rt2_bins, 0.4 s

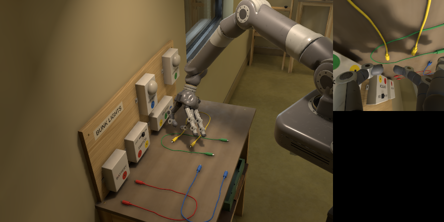R 660 115 59, -13 56 -82, -99 -8 10, 23, tips 0 -25 158, 30 125 157, 0 22 160, -30 125 157. Camera -273 885 976, 66 -50 -56, -64 -76 -7

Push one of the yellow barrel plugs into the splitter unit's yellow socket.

0 125 133 111 132 127 150 215 128 128 128 128 128 128 128 128 128 128 128 128
